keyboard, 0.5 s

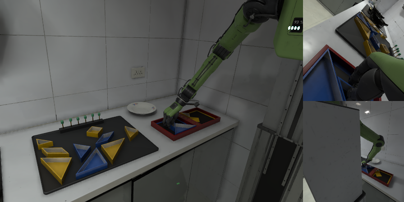R 132 517 961, -9 99 14, -84 0 -55, 0, tips 15 40 125, 24 53 125, 6 55 125, -10 43 56. Base. Camera 550, 2 36 93, 100 -6 0

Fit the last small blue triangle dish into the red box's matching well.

> z6 thumb -1 -16 5 index 2 11 3 middle 1 8 2
